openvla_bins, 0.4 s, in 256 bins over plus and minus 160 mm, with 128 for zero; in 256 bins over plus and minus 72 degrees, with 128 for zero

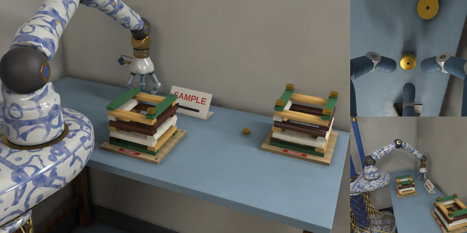R -121 -88 1546, 0 89 46, 83 -26 50, 37, tips 0 -26 132, 23 13 132, -22 14 132. Base. Camera 1463, 0 -89 -46

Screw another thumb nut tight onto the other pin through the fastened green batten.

128 146 138 128 128 128 66 128 128 128 128 128 128 128 128 128 128 128 128
